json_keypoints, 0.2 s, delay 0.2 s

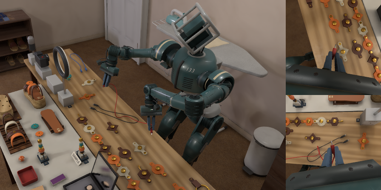R 449 -296 198, 35 9 -93, 24 -97 0, 10. L 402 107 130, 20 38 -90, 87 -50 -2, 10. Base. Camera 1177 1016 1211, -50 -64 -59, -81 58 5
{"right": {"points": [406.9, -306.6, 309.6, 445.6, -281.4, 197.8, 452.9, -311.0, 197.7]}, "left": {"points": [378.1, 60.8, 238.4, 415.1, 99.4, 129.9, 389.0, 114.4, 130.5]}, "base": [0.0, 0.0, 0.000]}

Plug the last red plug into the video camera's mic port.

{"right": {"points": [406.9, -306.6, 309.6, 446.8, -286.5, 197.8, 451.6, -305.9, 197.8]}, "left": {"points": [385.4, 82.5, 267.2, 426.0, 108.3, 156.8, 412.2, 123.3, 157.1]}, "base": [0.0, -0.1, 0.000]}
